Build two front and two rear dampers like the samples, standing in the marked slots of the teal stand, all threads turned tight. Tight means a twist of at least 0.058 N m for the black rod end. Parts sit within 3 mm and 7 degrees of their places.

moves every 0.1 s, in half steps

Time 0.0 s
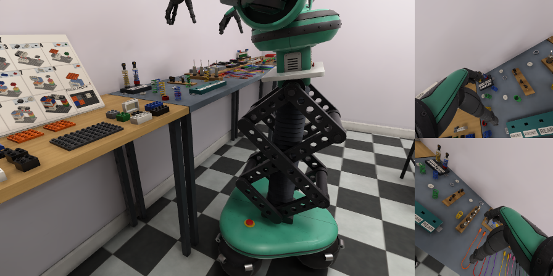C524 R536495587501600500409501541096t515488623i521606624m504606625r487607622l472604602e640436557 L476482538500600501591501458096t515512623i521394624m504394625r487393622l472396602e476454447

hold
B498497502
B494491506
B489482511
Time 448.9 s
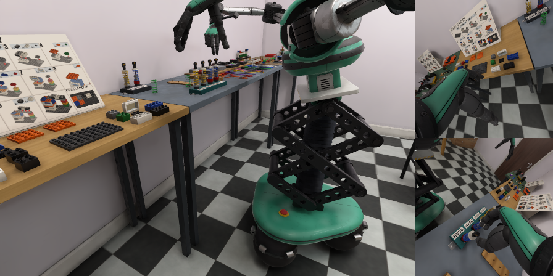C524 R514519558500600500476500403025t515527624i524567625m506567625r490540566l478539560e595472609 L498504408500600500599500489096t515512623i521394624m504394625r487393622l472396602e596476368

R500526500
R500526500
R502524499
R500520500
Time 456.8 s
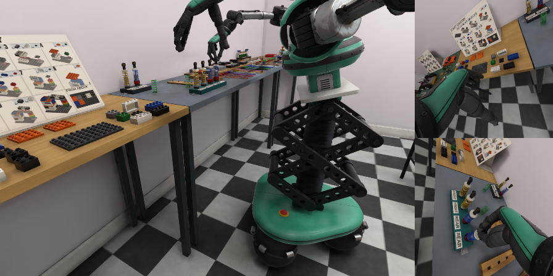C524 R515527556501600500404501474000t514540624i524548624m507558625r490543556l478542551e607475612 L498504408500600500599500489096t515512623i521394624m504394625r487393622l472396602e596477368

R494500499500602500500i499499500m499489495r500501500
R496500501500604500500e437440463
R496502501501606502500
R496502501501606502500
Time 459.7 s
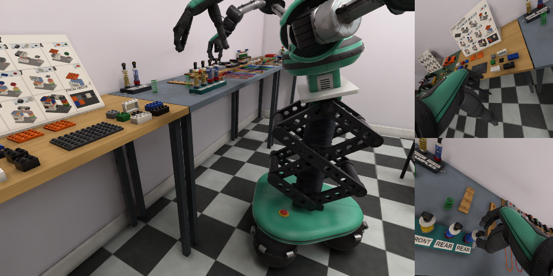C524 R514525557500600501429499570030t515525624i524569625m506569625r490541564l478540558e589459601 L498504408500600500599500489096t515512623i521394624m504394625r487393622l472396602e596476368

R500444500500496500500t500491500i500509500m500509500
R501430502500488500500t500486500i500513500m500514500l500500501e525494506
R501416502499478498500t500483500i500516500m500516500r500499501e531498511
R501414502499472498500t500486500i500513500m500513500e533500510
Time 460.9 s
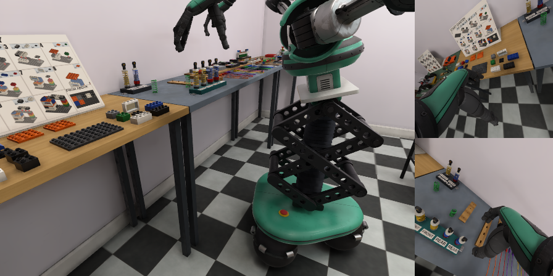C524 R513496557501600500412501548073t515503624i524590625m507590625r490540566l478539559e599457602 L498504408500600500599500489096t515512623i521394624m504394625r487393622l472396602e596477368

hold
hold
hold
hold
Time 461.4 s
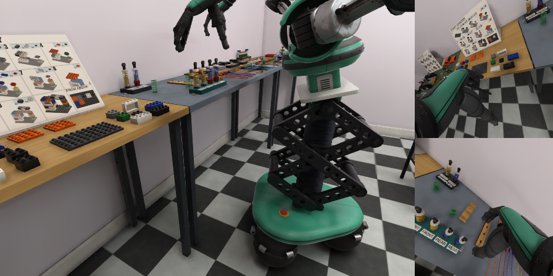C524 R513496557501600500412501548073t515503624i524590625m507590625r490540566l478539559e599457602 L498504408500600500599500489096t515512623i521394624m504394625r487393622l472396602e596477368

done
